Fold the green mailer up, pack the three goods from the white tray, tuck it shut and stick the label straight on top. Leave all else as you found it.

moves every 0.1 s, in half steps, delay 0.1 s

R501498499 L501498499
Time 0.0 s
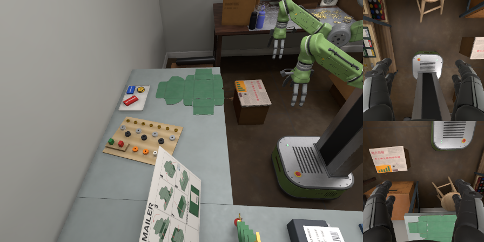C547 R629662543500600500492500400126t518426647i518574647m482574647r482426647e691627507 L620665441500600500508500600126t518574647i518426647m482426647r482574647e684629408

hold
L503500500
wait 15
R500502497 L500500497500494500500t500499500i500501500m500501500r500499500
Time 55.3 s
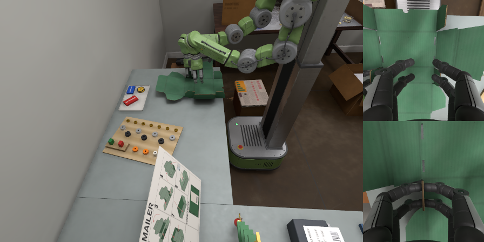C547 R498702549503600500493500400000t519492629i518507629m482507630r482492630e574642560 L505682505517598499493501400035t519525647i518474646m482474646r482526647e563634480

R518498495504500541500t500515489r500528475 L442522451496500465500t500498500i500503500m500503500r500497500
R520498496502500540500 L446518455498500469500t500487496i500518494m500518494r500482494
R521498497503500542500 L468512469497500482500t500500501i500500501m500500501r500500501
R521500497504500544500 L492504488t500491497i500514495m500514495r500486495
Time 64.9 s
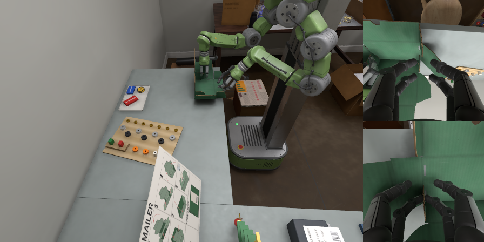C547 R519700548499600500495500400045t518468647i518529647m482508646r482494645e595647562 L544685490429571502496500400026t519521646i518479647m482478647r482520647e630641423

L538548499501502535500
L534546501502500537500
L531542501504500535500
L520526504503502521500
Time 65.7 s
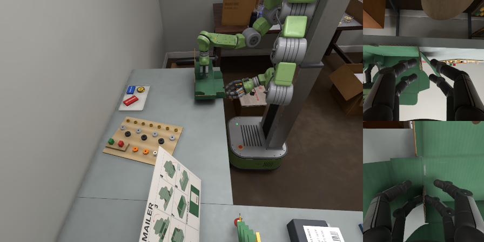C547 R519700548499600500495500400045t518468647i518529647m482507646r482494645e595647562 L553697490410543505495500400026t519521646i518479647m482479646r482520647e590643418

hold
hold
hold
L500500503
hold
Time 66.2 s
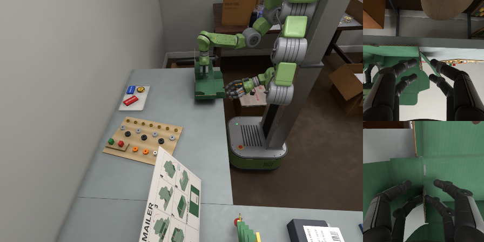C547 R519700548499600500495500400045t518468647i518529647m482507646r482494645e595647562 L553697490410543505495500400026t519521646i518479647m482479646r482520647e591643418

hold
L480516514500496500500t500498500i500503500m500502500r500498500
L459530525500492500500t500496500i500505500m500505500r500495500
L468522517t500496500i500505500
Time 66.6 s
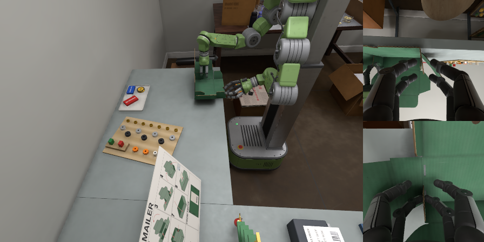C547 R519700548499600500495500400045t518468647i518529647m482507646r482493645e595647562 L549700493410543502498500400023t519519646i518481647m482480646r482519647e601646420

L489508506500498500500t500496500i500505500m500505500r500495500
Lt500496500i500505500m500505500r500495500
Lt500496500i500505500m500505500r500495500
Lt500496500i500505500m500505500r500495500
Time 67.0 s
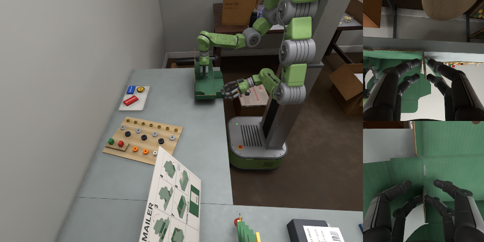C547 R519700548499600500495500400045t518468647i518529647m482507646r482494645e595647562 L547701493410543501499500400012t519514646i518486647m482486647r482513647e604647421

Lt500496500i500506500m500505500r500495500
Lt500496500i500506500m500505500r500495500
Lt500496500i500506500m500505500r500495500
Lt500496501i500501500m500505500r500494500
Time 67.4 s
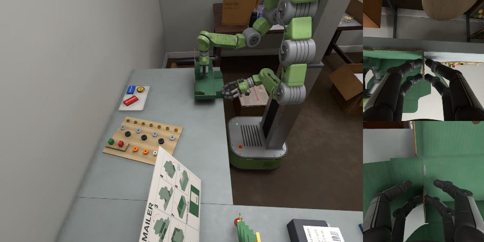C547 R519700548499600500495500400045t518468647i518529647m482507646r482494645e595647562 L548701493410543501499500400002t519509646i518491648m482491647r482509647e604647421

Lt500496500m500505500r500500499
Lt500500499i500504498m500502499r500497498
Lt500487492i500524487m500521488r500478488
Lt500475484i500539473m500536474r500461474
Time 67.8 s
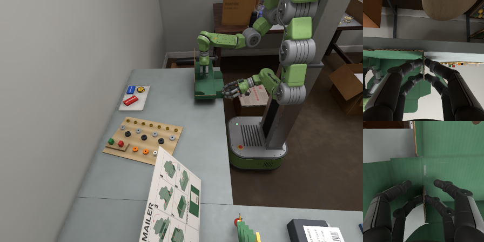C547 R519700548499600500495500400045t518468647i518529647m482507646r482494645e595647562 L548701493410543501499500400000t519507646i518493647m482494646r482508647e604647421

Lt500468478i500546462m500543464r500453462
Li500545463r500455463
Lt500470479
Lr500456464
hold
L500498500498500496500
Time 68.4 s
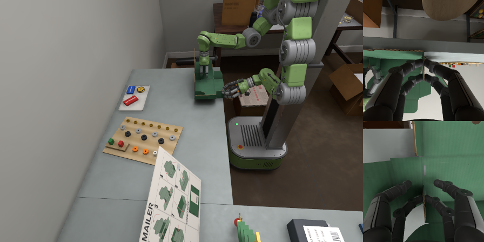C547 R519700548499600500495500400045t518468647i518529647m482507646r482494645e595647562 L547701493410543501499500400000t519506645i518494646m482494646r482506646e604647421

L492492501496500478500
L483484501495500458500
L477480501495500448500
L473482503494500447500
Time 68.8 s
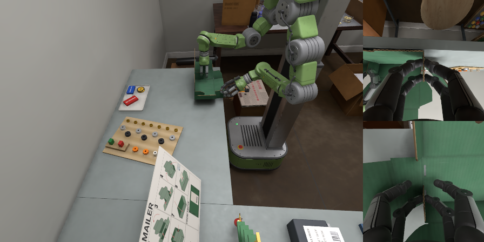C547 R519700548499600500495500400045t518468647i518529647m482508646r482494645e595647562 L545699493424564499499498400000t519506645i518494646m482495645r482506646e622645424

L470486503494502447500
L470490503497502446500
L468494503498502445500
L466500502498502445500
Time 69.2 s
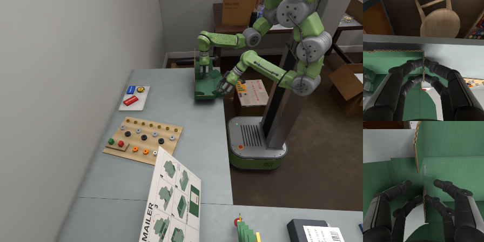C547 R519700548499600500495500400045t518468647i518529647m482508646r482494645e595647562 L539696494452588498497496400000t519506645i518494646m482495645r482506646e628651447

L467506501499500443500
L467510501498500442500
L467516501498500442500m500542467r500456465
L470522500498500442500
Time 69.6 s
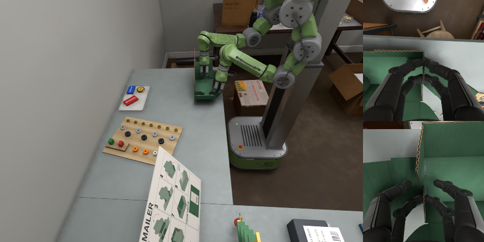C547 R519700548499600500495500400045t518468647i518529647m482508646r482494645e595647562 L533695494488599498495498400000t519506645i518494646m482495645r482506646e608653465

L473526500498500442500
L476530500499500443500
L480534498498500445500
L484536500497500446500
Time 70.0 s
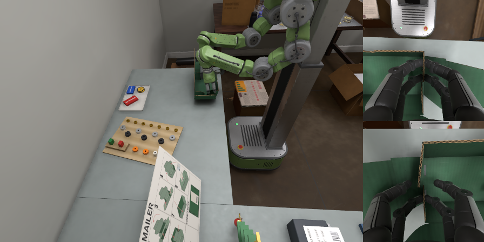C547 R519700548499600500495500400045t518468647i518529647m482508646r482494645e595647562 L526697494527596498494500400000t519505645i518494646m482495645r482506646e582644473

Re500504500 L497530497498500463500e431462514
L510524498
R504508501
hold
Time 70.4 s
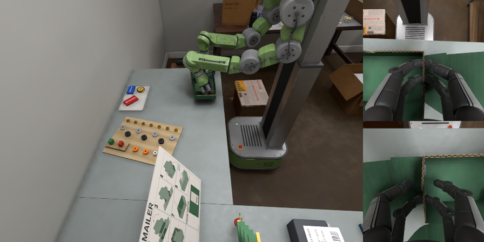C547 R519700548499600500495500400045t518468647i518529647m482508646r482494645e595648562 L524698495541591498494501400000t519505645i518494646m482494645r482506646e573638475

hold
hold
Rt500515500i500488501
Rt500521499i500483496
Rt500521498i500483496
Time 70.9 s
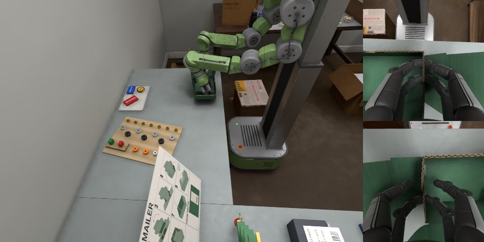C547 R519700548499600500495500400034t518475648i518525647m482508646r482494645e595648562 L524698495541591498494501400000t519505645i518494646m482494645r482506646e573638475

Rt501516498i500482494
Ri500486496
Ri500486496
Rt500505498i500486495
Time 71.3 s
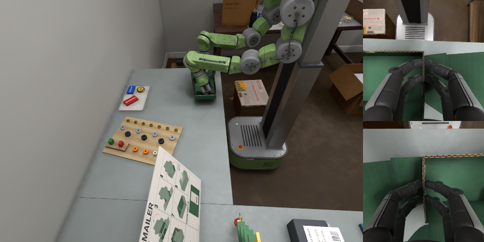C547 R519700548499600500495500400000t519493646i518508643m482508646r482494645e595648562 L524698495541591498494501400000t519505645i518494646m482494645r482506646e573638475

hold
hold
Rt500507496
Rt500511494 Lt500477486i500537475m500534476r500464475
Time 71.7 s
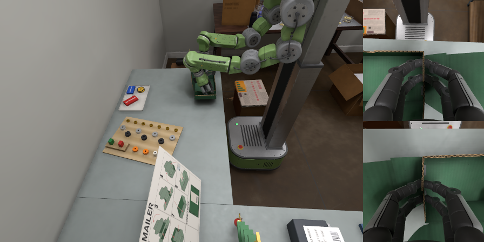C547 R519700548499600500495500400000t519491647i518505643m482508646r482494645e595648562 L524698495541591498494501400000t519505645i518494646m482494645r482506646e573638475

R504512501t499515492 Lt500492496i500514494m500513494r500486494
R504514501t499518490 Lt500501500i500500501m500500501r500500501
Rt499520488 Lt500501500i500499500m500499500r500501500
Rt500521488 L514512496500500500500t500502500i500499500m500499500r500501500
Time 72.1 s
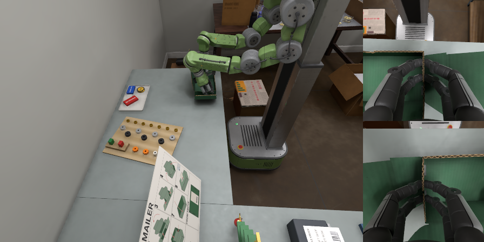C547 R519701548499600500495500400000t518494645i518507643m482508646r482494645e595648562 L525699494541591498494500400000t519507645i518491647m482493646r482508647e573638475

L501470496501498517500t500502500i500499499m500499499r500501499
L491430492502496534500t500506500i500495499m500494500r500506499
L485410481507498541500t500513501i500488499m500486500r500513500
L481412467511498536500t500518501i500482498m500480499r500517500
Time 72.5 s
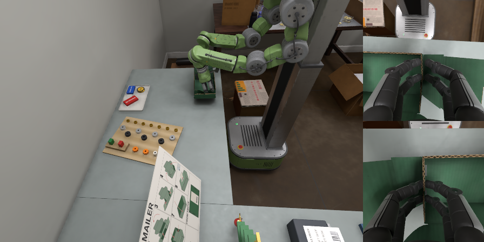C547 R519701548499600500495500400000t518496644i518509644m482508646r482494645e595648562 L523688492522598501495502400011t519513645i518486646m482487646r482513646e583638472

L479422455517498532500t500520502i500481500m500480501r500519501
L475440443521498527500r500514500
L477476429528498517500t500507500
L481512416537498506500
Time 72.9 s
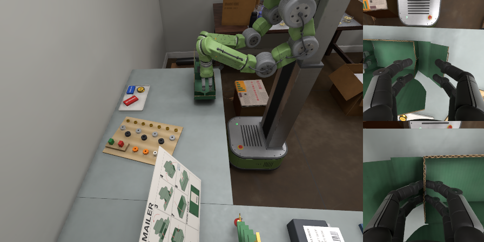C547 R519701548499600500495500400000t518496644i518509644m482508646r482494645e595648562 L518675480502598518495518402049t519532647i518468646m482468647r482531647e589639467

L481534410540500500500
L483542410538500499500
L485542412537500498500
L487540419534500498500
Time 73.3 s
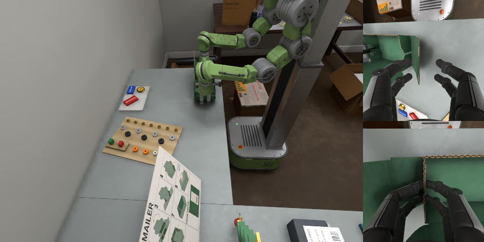C547 R519701548499600500495500400000t518496644i518509644m482508646r482494645e595648562 L514683462503589546495547412050t519533646i518467646m482467647r482533646e583642459

L491524450521498500500
hold
Re500494500 Le501456501
hold
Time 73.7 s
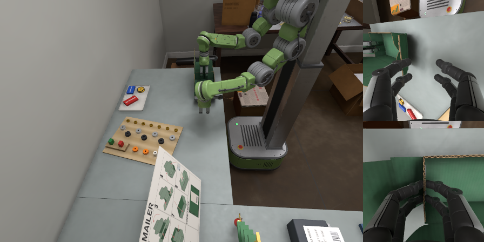C547 R519701548499600500495500400000t518496644i518509644m482508646r482494645e595647562 L513686455502583555496555417050t519533646i518467646m482467647r482533646e580642455

hold
L498538509500500500500
L495572517503500500500
L496558531
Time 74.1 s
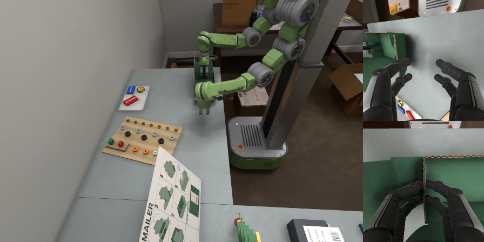C547 R519701548499600500495500400000t518496644i518509644m482508646r482494645e595647562 L512694457503583556496556417050t519533646i518467646m482467647r482533646e580646455

L500522543
L503490548
L505470552
L503462554
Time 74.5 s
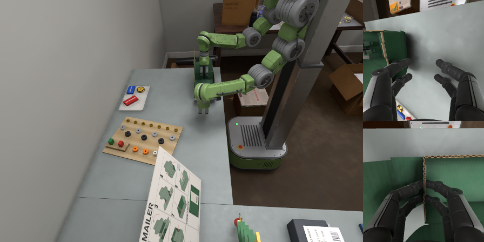C547 R519701548499600500495500400000t518496644i518509644m482508646r482494645e595647562 L512694467502583556496556417050t519533646i518467646m482467647r482533646e583648459

L503464556499500499500
L504470559
R504512501 L504474562497500500500
L505482563497500500500
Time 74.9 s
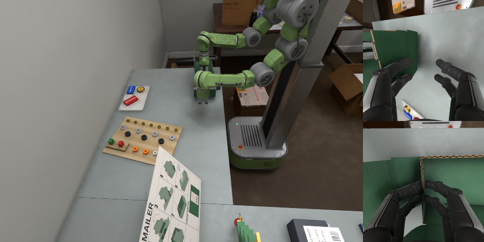C547 R519701548499600500495500400000t518496645i518509643m482506645r482492646e595647562 L513687479502584554496554416049t519533646i518468646m482467647r482533646e585648462

L504490565497500500500
Rt501500500 L502504564494500500500
Rt502501500m500492497 L499518561492500501500m500499499
Rm500493498r500515494 L493530556489500501500i500497500
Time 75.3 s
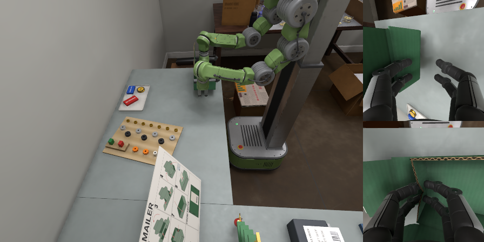C547 R519701548499600500495500400000t518490647i518505642m482504644r482489647e595647562 L513687492502586550496551414046t519533646i518471646m482470646r482533646e586649465

Rt502510496i500492497m500494498r500517493 L489542552489500501500i500494501m500496500
Rt501519492i500496499r500519492 L492530536492500501500
Rt500526486i500498499r500522490 Li500490502m500495501
L505508512i500487502m500494501
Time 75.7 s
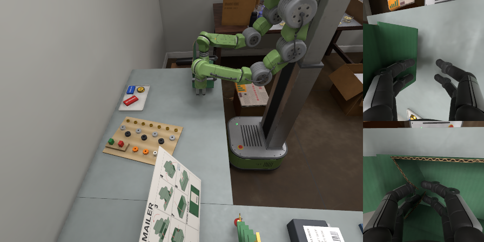C547 R519701549499600501494501400000t520489648i518504642m482504645r482485648e595647562 L510692497502588547496547412042t519533646i518475645m482471646r482533646e585650467

Li500485502m500493501
Li500484502m500492501
L505508510i500482501m500491501
L503510511492498503500t500497500i500498501m500500501r500496500
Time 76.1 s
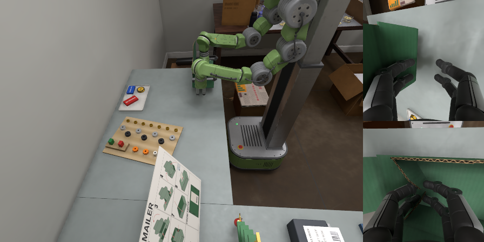C547 R519701549499600501494501400000t520491646i518507642m482504645r482486648e595647562 L511692497502588548496548412043t519533646i518474646m482470646r482533646e585650467

L502520513482496511500t500496500i500502500m500503500r500495500
L501528517471492520500t500496500i500503500m500504500
L502528515468488530500t500496500i500502501m500504500r500495500
L505524515468486539500t500496500i500499502m500503501r500495500
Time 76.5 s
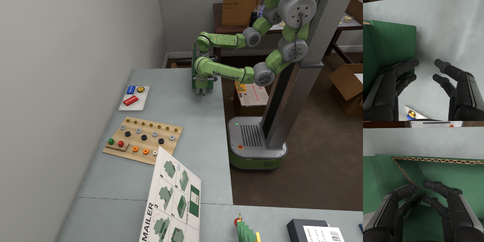C547 R519701549499600501494501400000t520500643i518508643m482504645r482485648e595647562 L510696498488593535496535406028t519528646i518485644m482477646r482528646e593653468

Rt499496502 L502520510467486549500t500496500i500500502m500503501
L502520504468488552500t500496500i500502501m500504500r500495500
L500510497475490552500t500496500i500504500m500505500r500496500
Rr500514493 L501506496480492549500t500496500i500504500m500505500r500496500
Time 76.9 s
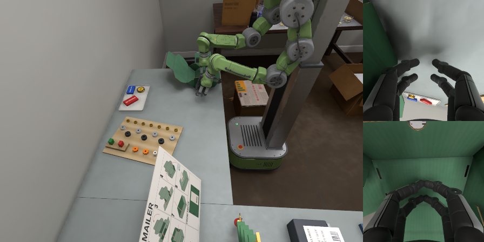C547 R520702548500600500495500400000t519494645i518507643m482506646r482495645e595647562 L509699499453587514496514401023t519523646i518485646m482481646r482523646e610655464

L502506494483496546500t500496500i500504500m500505500r500496500
L501506496485498541500t500496500i500504500m500505500r500496500
L501506496489498528500t500496500i500504500m500505500r500496500
L501504496493500517500t500496500i500504500m500505500r500496500
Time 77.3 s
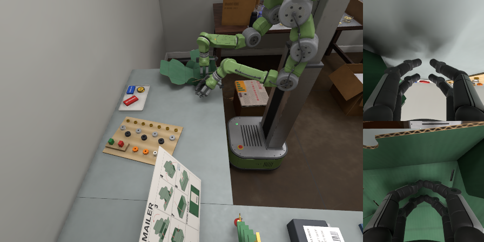C547 R520702548500600500495500400000t519494645i518506643m482507646r482495645e595647562 L508700498431572505496502400013t519519646i518489646m482487647r482518646e619655458

L502504494495500509500t500496500i500504500m500505500r500496500
L502502494t500496500i500504500m500505500r500496500
L502502494t500496500i500504500m500505500r500496500
L502504494t500496500m500505500r500496500
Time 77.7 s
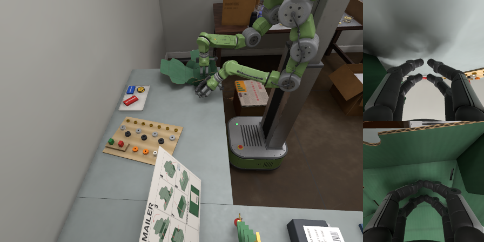C547 R519702548500600500495500400000t519494645i518506643m482507646r482495645e595647562 L508701496428570503496500400004t519514646i518494646m482492647r482514646e620655457

L501506496t500496500i500502500r500495500
L503508497500500503500t500496500r500495500
L501508499t500496500r500495500
L503510497500500503500t500495500r500495500
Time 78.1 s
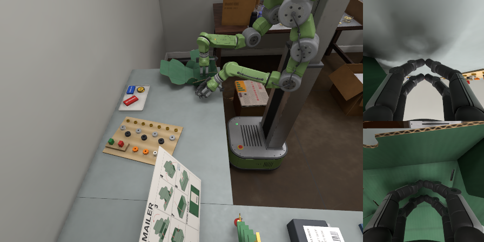C547 R520702548500600500495500400000t519494645i518506643m482507646r482495645e595647562 L508703496428569503496500400000t519510647i518495647m482495647r482509647e621655457

L501510499500500506500t500495500i500501500r500495500
L504512498502500507500t500498499i500504498m500504498r500496498
L504514498501500508500t500496498i500507497m500507497r500493497
L504512498499500507500
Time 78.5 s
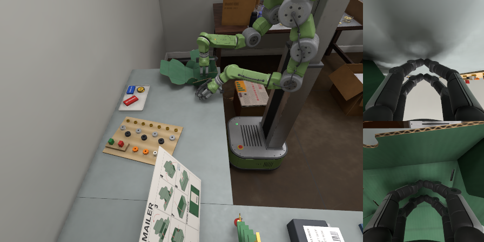C547 R520702548500600500495500400000t519494645i518506643m482507646r482495645e595647562 L508705495424565503496500400000t519508647i518495647m482495647r482507647e623655456

L503510500501500508500
L504512498501500508500t500488494i500518491m500518490r500482491
L504516498501500508500t500476486i500533478m500534477r500466478
L504518498500500506500t500467476i500544462m500545461r500455462
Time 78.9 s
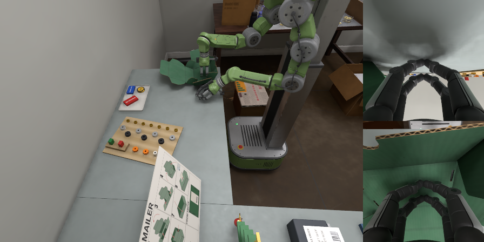C547 R520702548500600500495500400000t519494645i518506643m482507646r482495645e595647562 L508705496420560504496500400000t518506646i518496646m482496646r482506646e624655455

L504518498500500503500t500468477m500544462r500456463
Li500543464
Lm500543463
hold
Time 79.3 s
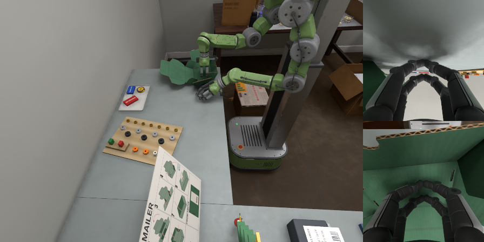C547 R520702548500600500495500400000t519494645i518506643m482507646r482495645e595647562 L508706496418558504495501400000t518506645i518497645m482497646r482506646e624655455

hold
hold
R497500500
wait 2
L504506477
R500502500 L503492460t501474483i500536473m500537471r500463472
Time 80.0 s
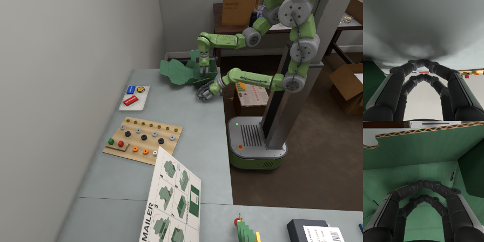C547 R519702548500600500495500400000t519494645i518506643m482507646r482495645e595647562 L508706496418558504495501400000t518506645i518497645m482497646r482506646e625655455

R500508500494500500500 L502472456499498492500t501492494i500514490m500514489r500484489
R501514501487500499500 L496450462499496486500t500511500i500489500m500489499r500509499
R503516503484500500500 L493428478497494470500t500515501i500482501m500483501r500515501
R503516503486500501500 L489412498499494456500m500484502
